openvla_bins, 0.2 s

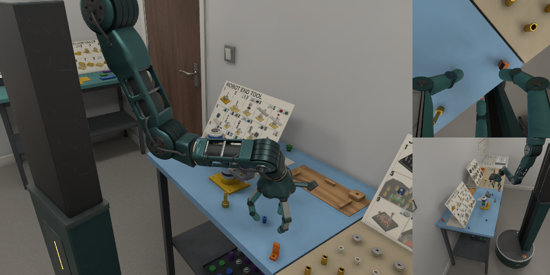R 186 224 883, 1 90 44, -66 34 -67, 68, tips 0 -42 152, 37 21 152, -37 21 152. Base. Camera 1529, -2 -90 -44

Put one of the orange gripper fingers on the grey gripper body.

134 145 113 128 122 125 118 128 128 128 128 128 128 128 128 128 128 128 128
